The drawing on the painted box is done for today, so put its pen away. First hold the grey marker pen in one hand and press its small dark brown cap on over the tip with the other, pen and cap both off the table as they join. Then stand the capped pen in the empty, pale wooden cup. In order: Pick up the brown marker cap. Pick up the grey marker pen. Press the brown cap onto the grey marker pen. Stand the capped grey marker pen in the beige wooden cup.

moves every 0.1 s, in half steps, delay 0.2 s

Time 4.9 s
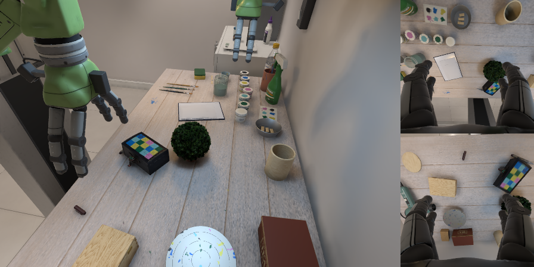C539 R455570324500600500518500598126t518426647i518574647m482574647r482426647e387532352 L536556417500600500482500402126t518574647i518426647m482426647r482574647e463510435

R497498501 L497498501
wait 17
R498504499500498500500 L494500500t500499500i500501500m500501500r500499500
R498522499500488500500t500506500i500494500m500494500r500506500 L469510498500506500500t500494500i500506500m500506500r500494500
R496544499500476500500t500512500i500489500m500489500r500511500e492514504 L442520495500514500500t500488500i500512500m500512500r500488500e447520506
R494560498500460500500i500489500m500489500r500511500e488516504 L415530495500522500500t500488500i500512500m500512500r500488500e423530508
R491562495501448498500t500509499i500489499m500489499r500511499 L399536493500528500500t500491500i500511500m500511500r500489500
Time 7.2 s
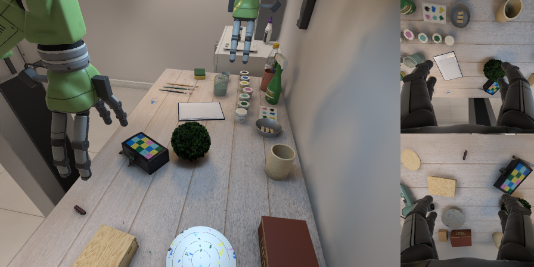C539 R455573324499600500513500599125t518429647i518570647m482570647r482430647e387533352 L533557416500600500479500402125t518570647i518430647m482430647r482570647e461512435

R490556492499442497500t500506500i500489500m500489500r500511500 L393544493500534500500t500494500i500511500m500511500r500489500
R491544490499440497500t500505500i500489500m500489500r500511500 L397542493499538502500t500495500i500511500m500511500r500489500
R490536492498440499500t500506500i500488500m500488500r500512500 L407542494501540503500t500495500i500511500m500511500r500489500
R490528492500440500500t500507500i500489499m500489499r500511499 L416540493501540503500t500494500i500511498m500511498r500489498
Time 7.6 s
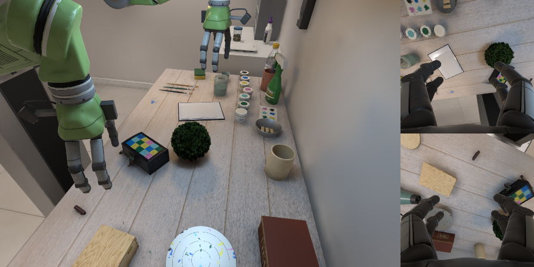C539 R454585323500600500476500597099t518441647i518556647m482556647r482444647e384536353 L513565415501600500460500408098t518558647i518444647m482444647r482556647e444520437

R489522494500440500500t500508500i500489494m500489494r500511494 L424538493501540503500t500493500i500511494m500511494r500489494
R489518494501440498500t500508500i500488488m500488488r500512488 L428536495499540502500t500492500i500512489m500512489r500488489
R487516496499438497500t500508498i500487485m500487485r500513485 L432536496499540502500t500491499i500513486m500513486r500487486e447534514
R484512497498438499500t500509495i500489489m500489489r500511489 L435536497499540502500t500491494i500511489m500511489r500489489e451532515
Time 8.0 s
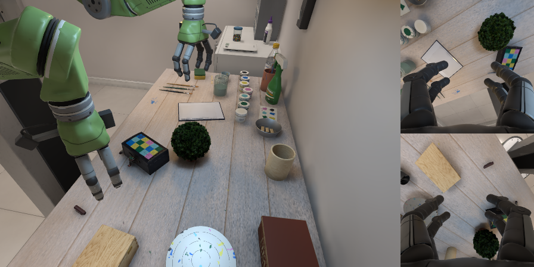C539 R452591321499600500438499578076t518450647i518542644m482542644r482458644e383537353 L497573414501600500436501423076t518551647i518459643m482459643r482541643e428528440

R484510497500440500500t500509491i500489494m500489494r500511494 L440534497499540502500t500491491i500510494m500510494r500490494e453528516
R484508497500440500500t500510488i500490498m500490498r500510498 L442532497499540502500t500491488i500509498m500509498r500490498
R482510498500440500500t500511489i500495500m500495500r500505500 L446534497501540503500t500488488i500506499m500506499r500494499
R499500502500500500500t500510493i500495500m500495500r500505500 L499500502500500500500t500490493i500505500m500505500r500495500
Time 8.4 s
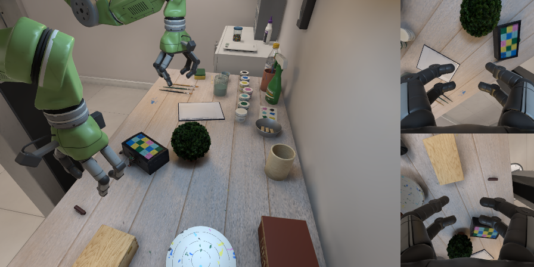C539 R449594320500600500411500545050t518461640i518527631m482527631r482473631e381537354 L484580413500600500417500445051t518539640i518472631m482472631r482528631e417535443

R506496502t500508496i500496500m500496500r500504500 L520484503t500492496i500504500m500504500r500496500
Rt500508499 L516486501t500494499r500497500
Rt500507500i500498500m500498500r500502500 Lt500495500
Lt500496500
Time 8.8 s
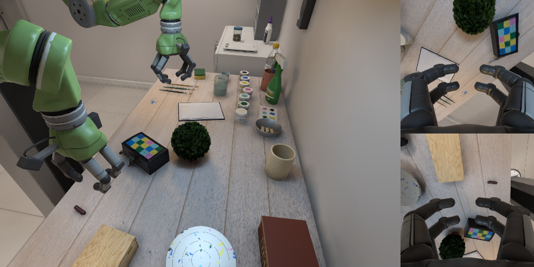C539 R449594320500600500408500539034t518472631i518522631m482522631r482478631e380537355 L483581413501600500415500448034t518528631i518478631m482478631r482522631e414535444

Rt500499500i500499500m500499500r500501500 Lt500497499i500503498m500503498r500497498
Rt500503498i500493497m500493497r500507497e500506500 Lt500493497i500510495m500510495r500490495
Rt500501499i500498499m500498499r500502499 Lt500499499i500502499m500502499r500498499
Rt500502500i500501501m500501501r500499501 Lt500496499i500506498m500506498r500494498
